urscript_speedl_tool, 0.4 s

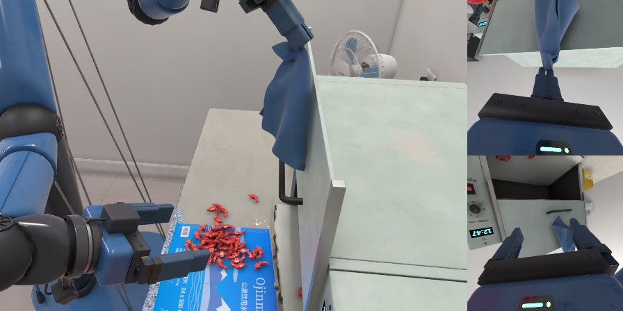R -68 393 372, 76 41 51, -56 0 83, 94. L 104 184 581, 61 71 -36, 51 0 86, 4. Camera 762, 1 57 82, 100 -1 0

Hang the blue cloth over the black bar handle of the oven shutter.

speedl(in_tool([0.000, 0.000, 0.000, 0.00, 0.00, 0.00]), a=5) # right
rq_move(0) # right
speedl(in_tool([0.104, 0.000, 0.104, 0.00, 0.00, 0.00]), a=5) # left
rq_move(255) # left
